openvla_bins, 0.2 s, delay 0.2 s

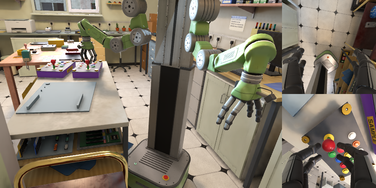R -393 -252 1448, 0 89 46, -88 -22 42, 41, tips 18 -29 147, 18 29 146, -18 29 146, -18 -29 146. L 353 94 687, -3 91 41, -93 12 -35, 126, tips 18 74 147, 18 -74 147, -18 -74 147, -18 74 147. Base. Camera 494, 3 -91 -41

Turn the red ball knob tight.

122 128 127 130 52 94 84 128 128 128 128 128 128 128 128 128 128 128 128 128 128 128 128 128 128 255 128 128 128 128 128 128 128 128 128 128 128 128 128 128 128
